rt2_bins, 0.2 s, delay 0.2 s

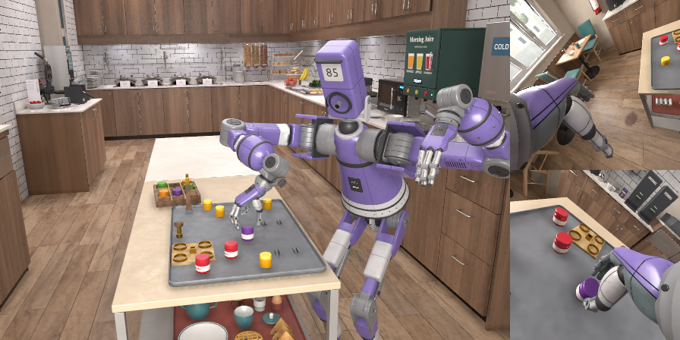R 509 -151 59, 0 -1 -100, 80 -60 0, 49, tips 15 15 124, 23 79 125, 6 79 126, -10 40 66. L 389 392 300, 0 0 -100, -100 0 0, 96, tips 15 12 123, 21 -106 124, 4 -106 125, -13 -107 122. Base. Camera 1536 770 632, -73 -63 -27, -65 76 -2

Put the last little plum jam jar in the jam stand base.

0 128 128 128 128 128 128 164 128 129 128 128 126 128 128 125 128 128 128 128 128 128 128 128 128 128 0 128 128 128 128 128 128 128 128 128 128 128 128 128 128 128
